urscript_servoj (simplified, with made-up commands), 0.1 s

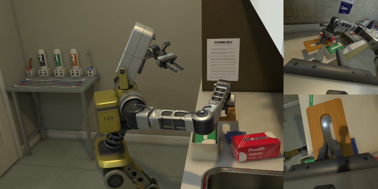R joints 93 39 -83 93 -81 70 -12, 521 -84 140, 21 45 -87, 91 -41 0, 20. L joints 98 76 -58 135 -65 45 6, 344 105 339, 44 -83 -34, -88 -47 0, 36. Torso joints 364. Base. Camera -122 -1470 881, 15 91 -38, 98 -19 -8
right: servoj([1.6291, 0.6847, -1.4454, 1.6154, -1.4129, 1.2176, -0.2180])
right: rq_move(208)
left: servoj([1.7031, 1.3285, -1.0150, 2.3592, -1.1298, 0.7876, 0.0983])
left: rq_move(172)
set_torso([0.364])
set_base([0.000, 0.000, 0.0000])

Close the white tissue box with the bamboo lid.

right: servoj([1.6193, 0.8286, -1.4286, 1.7806, -1.3954, 1.2246, -0.2012])
right: rq_move(181)
left: servoj([1.7041, 1.3282, -1.0149, 2.3599, -1.1315, 0.7883, 0.1008])
